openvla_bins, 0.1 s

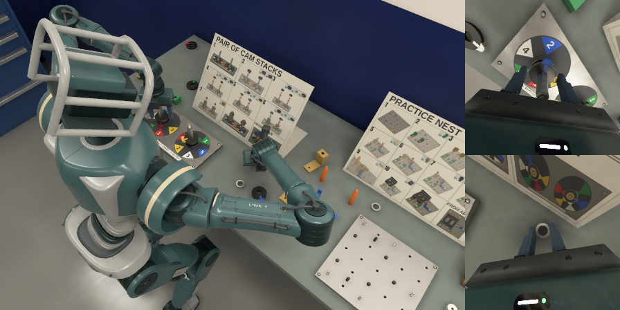R 87 25 1246, -3 18 98, 100 -5 4, 27. L -262 -147 1322, 1 59 81, 99 8 -7, 60. Base. Camera 1038, 0 -59 -81

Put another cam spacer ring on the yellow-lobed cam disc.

128 127 126 128 128 128 41 128 127 126 128 128 128 139 128 128 128
